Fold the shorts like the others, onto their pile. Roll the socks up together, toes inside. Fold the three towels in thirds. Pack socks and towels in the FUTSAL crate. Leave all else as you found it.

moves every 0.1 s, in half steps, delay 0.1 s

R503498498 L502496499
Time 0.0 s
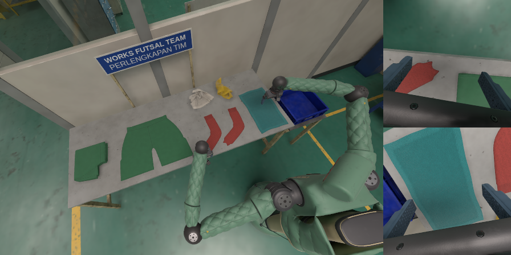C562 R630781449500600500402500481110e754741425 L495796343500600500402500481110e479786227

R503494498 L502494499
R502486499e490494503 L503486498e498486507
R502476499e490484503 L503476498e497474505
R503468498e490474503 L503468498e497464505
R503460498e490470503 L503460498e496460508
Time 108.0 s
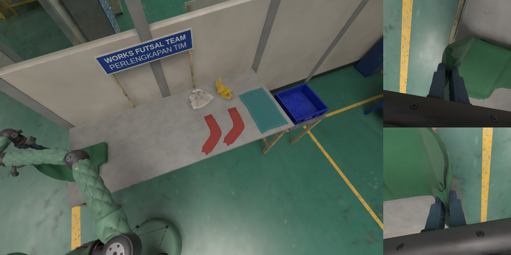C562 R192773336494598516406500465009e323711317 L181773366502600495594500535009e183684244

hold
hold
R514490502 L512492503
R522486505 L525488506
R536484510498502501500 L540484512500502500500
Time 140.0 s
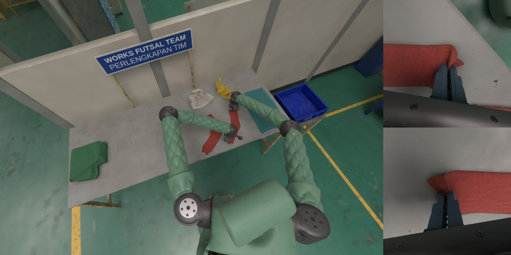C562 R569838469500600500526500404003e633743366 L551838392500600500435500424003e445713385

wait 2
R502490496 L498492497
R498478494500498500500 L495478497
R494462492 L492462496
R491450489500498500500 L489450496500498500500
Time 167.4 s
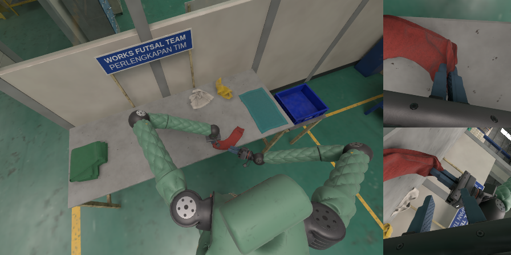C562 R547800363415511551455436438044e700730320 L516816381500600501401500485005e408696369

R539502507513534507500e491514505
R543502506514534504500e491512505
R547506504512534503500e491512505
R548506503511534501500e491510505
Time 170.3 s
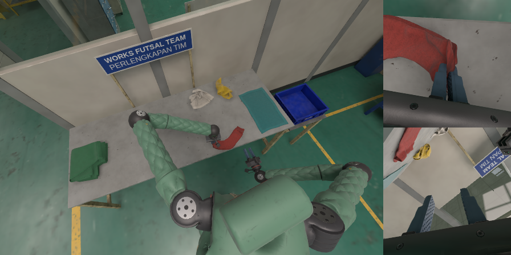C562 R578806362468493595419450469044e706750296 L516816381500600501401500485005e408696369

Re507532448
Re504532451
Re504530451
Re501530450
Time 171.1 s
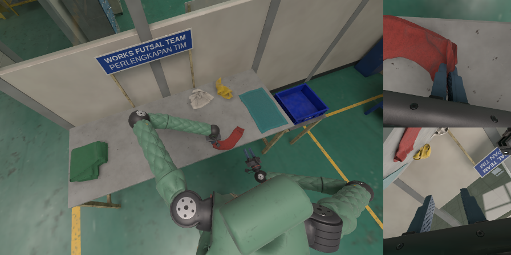C562 R578806362468493595419450469044e707763274 L516816381500600501401500485005e408696369

Re493530452
Re491530453
Re489530455
Re487530454
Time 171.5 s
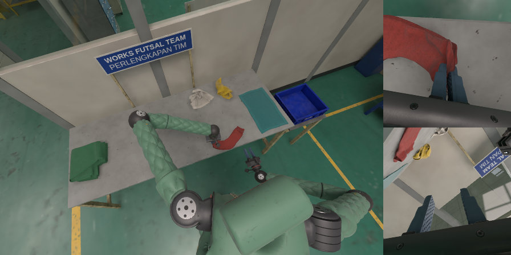C562 R578806362468493595419450469044e705770263 L516816381500600501401500485005e408696369

Re484530454
Re483532453
Re480532452
Re478532453
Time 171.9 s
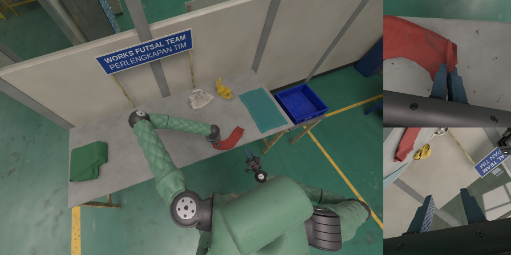C562 R578806362468493595419450469044e702776252 L516816381500600501401500485005e408696369

Re477532452
Re473534450
Re471532451
Re468532451
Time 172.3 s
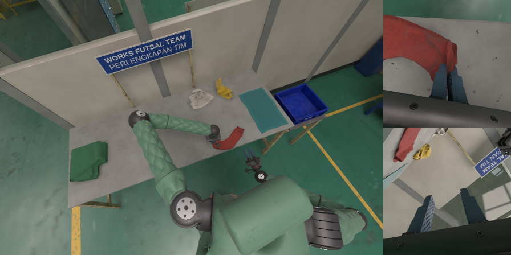C562 R578806362468493595419450469044e697782240 L516816381500600501401500485005e408696369

Re464534449
Re462534449
Re460534450
Re456534451
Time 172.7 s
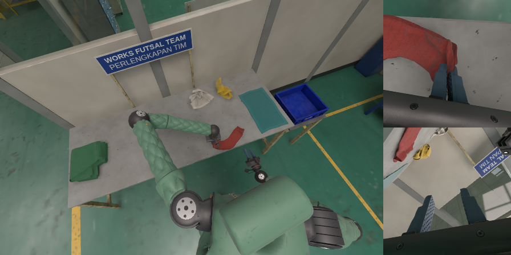C562 R578806362468493595419450469044e690788229 L516816381500600501401500485005e408696369

Re453534451
Re448534447
Re444534450
Re440534451
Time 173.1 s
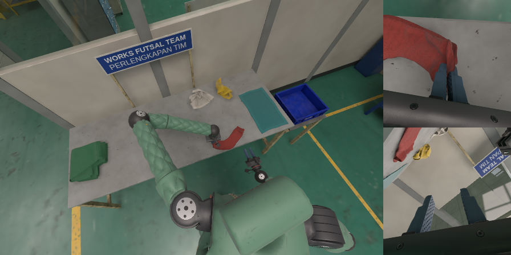C562 R578806362468493595419450469044e679795217 L516816381500600501401500485005e408696369

Re437532453
Re434530453
Re430530454
Re428530458
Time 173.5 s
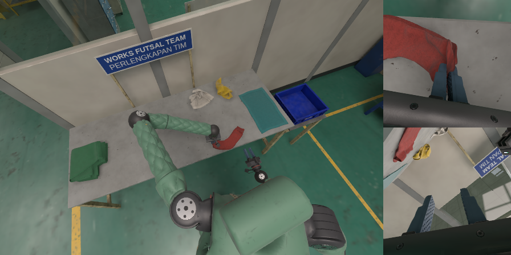C562 R578805362468493594419450469044e666801206 L516816381500600501401500485005e408696369

Re422530457
Re420526461
Re418524465
Re429520472
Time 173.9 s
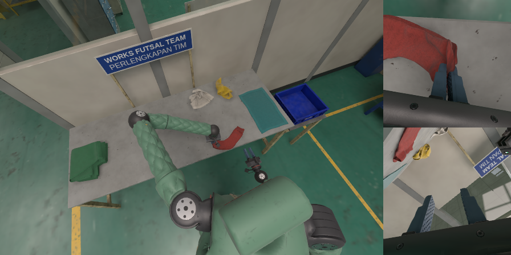C562 R578805362468493595419450469044e649806196 L516816381500600501401500485005e408696369

R503500498e457512488
Re487506500
Re501502507
hold
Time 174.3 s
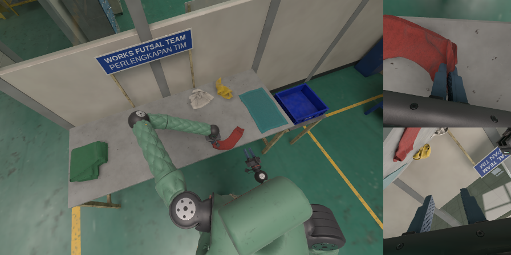C562 R578806362468493595419450469044e644807193 L515816381500600500401500485005e408696369

hold
hold
hold
R500498497500500497500
R500498497502500496500e501504507
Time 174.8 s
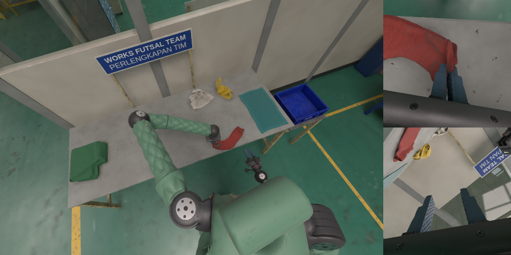C562 R578805362468493595419450469044e646807194 L515816381500600501401500485005e408696369

R503498498504500492500e487506503
R500500497504502489500
R500498497506502485500
R502498499508502484500e495504507
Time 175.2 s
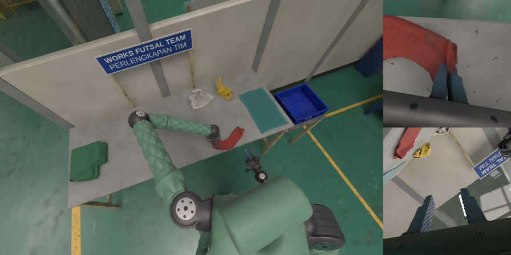C562 R578805362468493595415457469044e645807194 L515816381500600501401500485005e408696369

R503498498509500480500e491506505
R500498497510502477500
R500498497510502474500
R500496497512502473500
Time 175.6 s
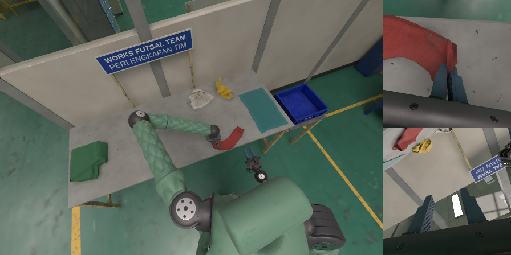C562 R578805362468492595410473468044e642808193 L516816381500600501401500485005e408696369

R502496499513502469500e507500512
R502498499515502465500
R499498498516502462500
R499496498516504459500
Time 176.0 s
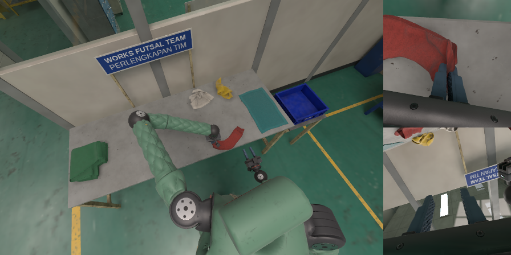C562 R578805362468490594406498467044e646807195 L515816381500600500401500485005e408696369

R498496497518504458500e472510497
R498494497516504456500e480508501
R499496498518504452500e489506506
R499496498520504451500
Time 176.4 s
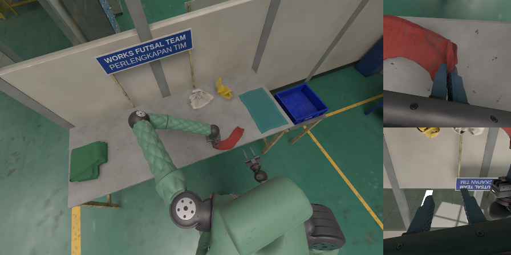C562 R577804362467490594410532472044e643808194 L515816381500600501401500485005e408696369

R499498498521504450500
R497498500522504447500
R497498500520506445500
R496498498521506443500
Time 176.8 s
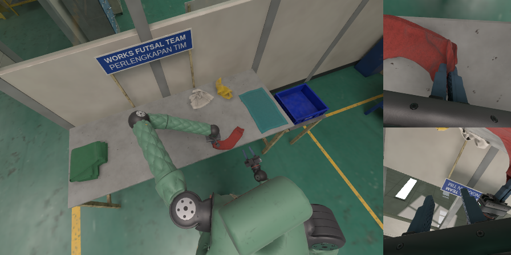C562 R576804363466488593429568482044e642808194 L516816381500600500401500485005e408696369

R495498497522506441500
R496498498524504440500e496504508
R497500500525504439500
R497502500526506436500
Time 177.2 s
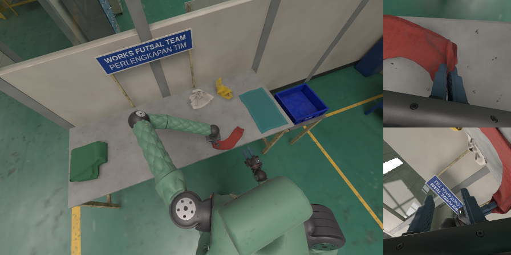C562 R575804363464488593464593498044e641808194 L515816381500600501401500485005e408696369

R497502500526508433500
R498502497526506433500
R499502498526506433500
R497504500528506432500
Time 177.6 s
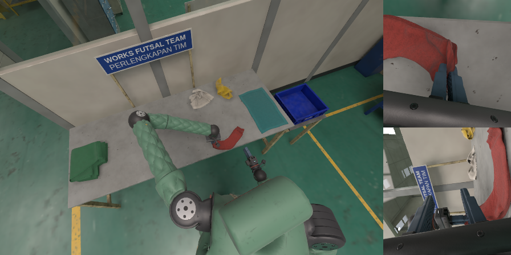C562 R575805363463489592513598517044e640809194 L515816381500600500401500485005e408696369

R497504500526506430500
R499504498526506430500
R500504500526508430500
R498506501528508429500e485508507
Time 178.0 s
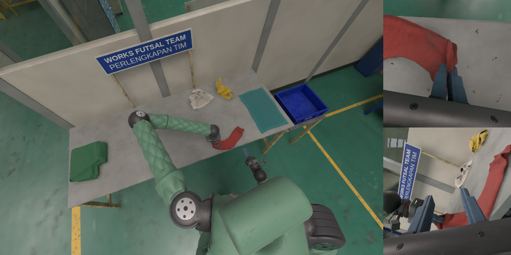C562 R574807363462490592559574533044e639809195 L515816381500600500401500485005e408696369

R498506501526506430500
R500506500528506429500
R503504500528506429500
R503504500526506430500e493504508
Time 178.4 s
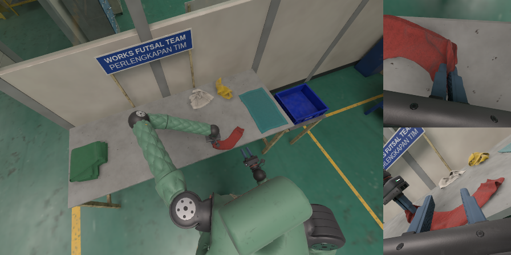C562 R573808364462492592588527539044e638810195 L515816381500600501401500485005e408696369

R501504502526506430500
R501506502530508425500
R502506503528506429500
R503504500526506433500
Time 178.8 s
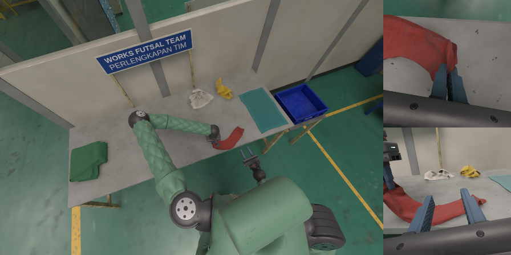C562 R574810365463493593590473534044e634811194 L516816381500600501401500485005e408696369

R504504502524506434500
R503504500524506434500
R504502502524504434500e515502516
R503504500523504436500e511502514
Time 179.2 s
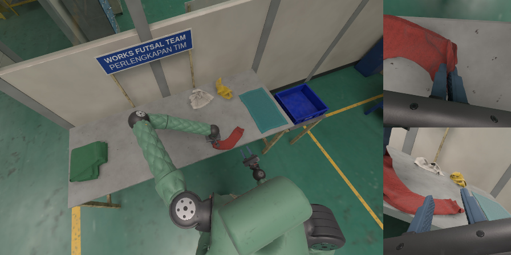C562 R574811365464495593566428522044e634811194 L515816381500600500401500485005e408696369

R506504501523506438500e510502512
R507506499522504441500e494504505
R506504501521504443500e485506504
R504502502521504443500
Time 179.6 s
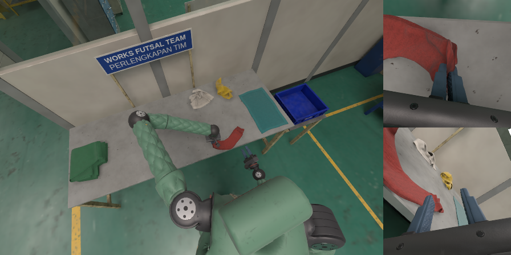C562 R575812366464496593527404506044e636811196 L515816381500600500401500485005e408696369

R503500500520504445500
R503500500520504448500
R506500501518504452500
R506500501517504453500
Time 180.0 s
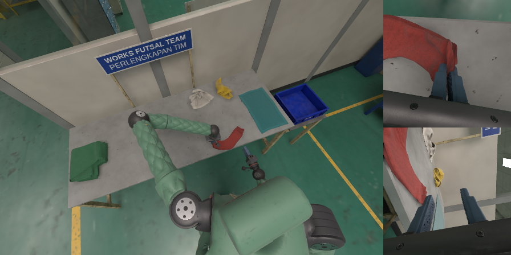C562 R575812367466496594488401491044e635811196 L515816381500600501401500485005e408696369

R503500500517504453500
R503500500516504456500
R503498500516502459500
R503498500514502463500
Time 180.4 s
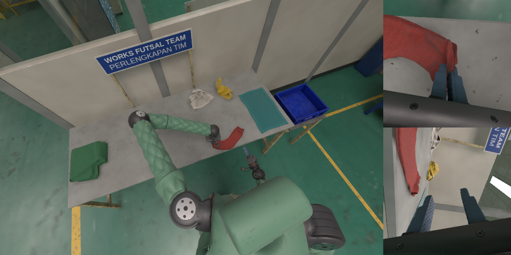C562 R576813367467496594455413481044e634811196 L515816381500600501401500485005e408696369

R503498500511502466500
R502498499511502468500
R502498499512502470500
R503500498510502474500
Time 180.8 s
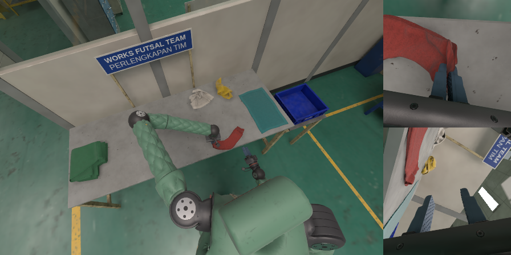C562 R576813368467496594435429474044e633811196 L515816381500600500401500485005e408696369

R503498498508502475500
R502498499507502479500
R502498499506502482500
R502498499506502485500
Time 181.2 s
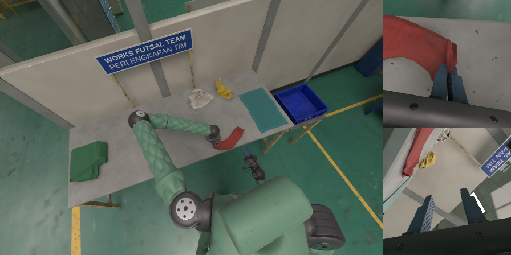C562 R576813368468496595423442472044e632812195 L515816381500600501401500485005e408696369

R502498499504500489500
R502498499504500492500
hold
R502498499500500497500
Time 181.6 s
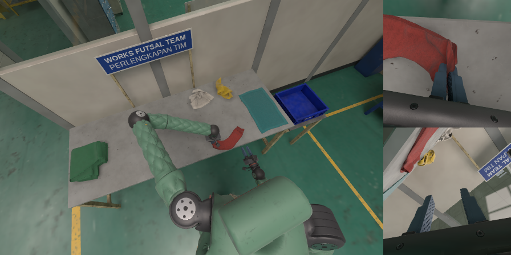C562 R576813368468496595419450470044e632812196 L515816381500600500401500485005e408696369

hold
hold
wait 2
R503498498
hold
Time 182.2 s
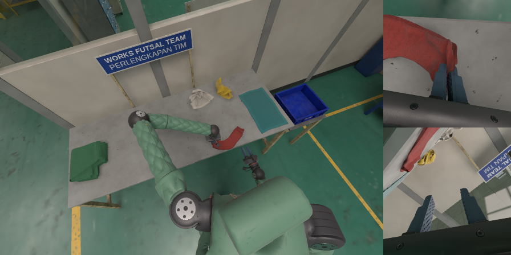C562 R576813368468496595419450471044e632812196 L515816381500600500401500485005e408696369

R503498498
R503498498
hold
hold
hold
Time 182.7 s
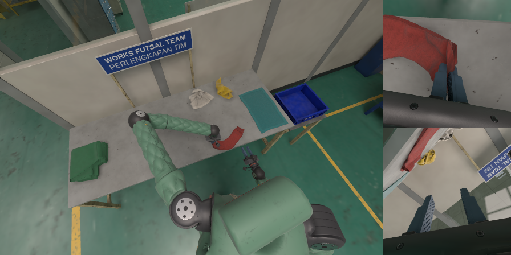C562 R576813368468496595419450471044e633812196 L515816381500600501401500485005e408696369

L503498498
L504498499 B499501500
L508496501 B498503500
L511496501 B498505500
L511496501 B498506500
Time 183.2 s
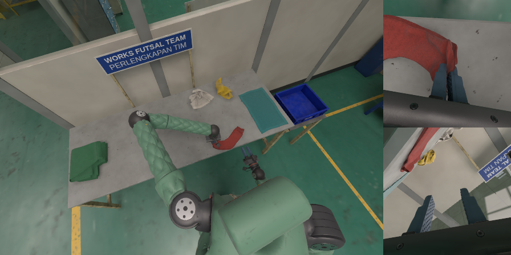C562 R575813368468496595419450471044e631812195 L516816381500600501401500485005e408697369

L514498502 B497506500
L518498503 B496507500
L521498504 B496509500
L521496504 B496510500
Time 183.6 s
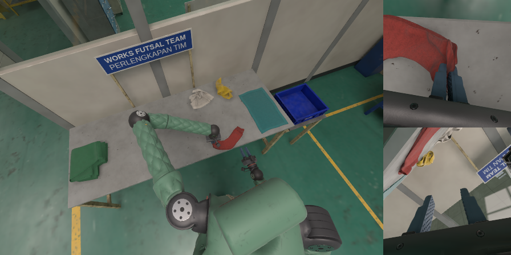C562 R572813367468496595419450471044e628812194 L516816381500600501401500486005e408697370

L522498505 B495511500
L525498506e531502516 B494512500
L528496506 B494512500
L529496508 B494513500
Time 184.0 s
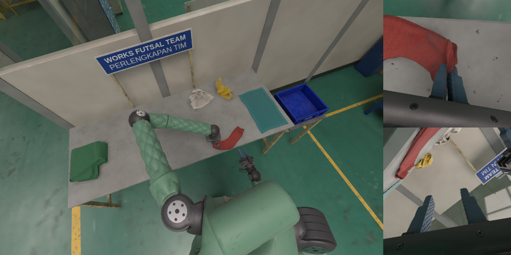C562 R567813365468496595419450471044e623812192 L516816381500600500401500485005e408697371

L529498508 B493514500
L532498508 B493514500
L529496508 B493514500
L535496508 B493515500
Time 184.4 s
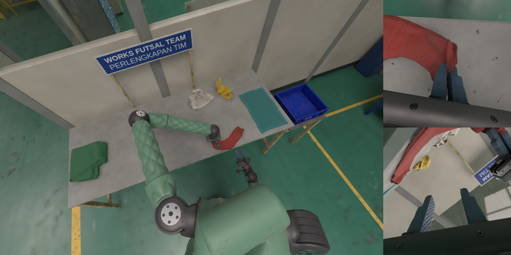C562 R561813363468496595419450471044e617812190 L516816381500600500401500485005e407699371

L532498508e535504515 B493516500
L533498509e538504516 B492516500
L532496511e537506514 B492516500
L533496507e537504514 B493515500
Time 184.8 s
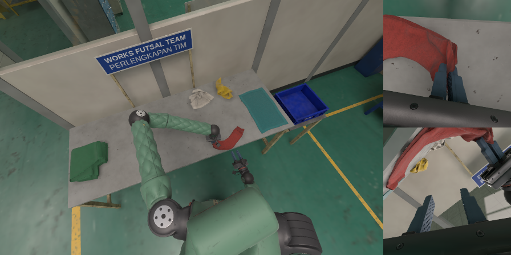C562 R554813360468496595419450471044e610812188 L516816381500600500401500485005e406699372

L535498508e536510513 B493516500
L532498511e532510511 B493515500
L532498508e532508511 B492515500
L530496509 B493514500
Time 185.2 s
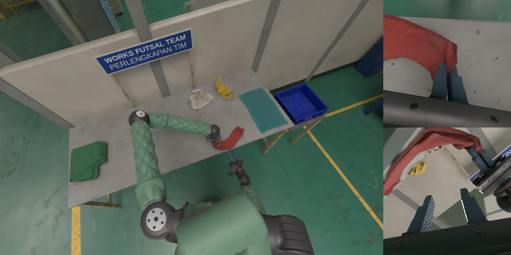C562 R547813358468496595419450471044e603812186 L516816381500600500401500485005e406700372

L528496506 B493514500
L529496508 B493514500
L526498507 B494513500
L526496507 B495512500
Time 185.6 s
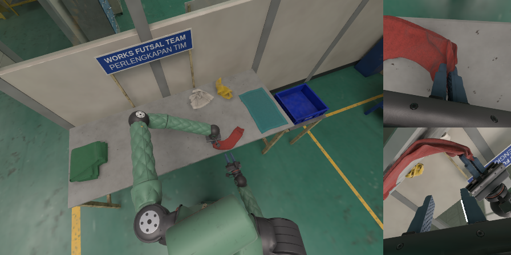C562 R541813356468496595419450471044e597812183 L516816381500600500401500485005e405701371

L523498507 B495511500
L521498507 B495510500
L520498502 B495509500
L517496502 B496508500
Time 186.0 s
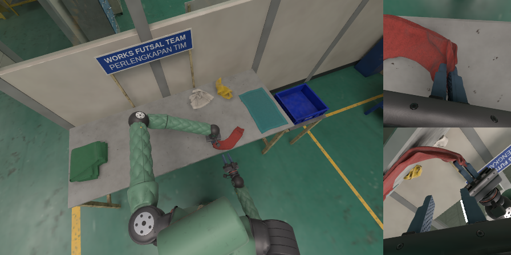C562 R536813355468496595419450471044e592812182 L516816381500600500401500485005e405702371

L514496502e522500505 B497507500
L512498503 B497506500
L510498503 B498505500
L507498499 B498504500
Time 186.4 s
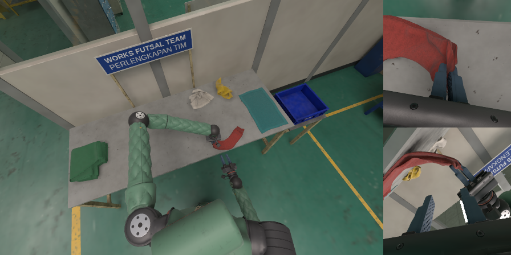C562 R534813354468496595419450471044e590811181 L516816381500600500401500485005e405702371

L504496499
hold
hold
hold
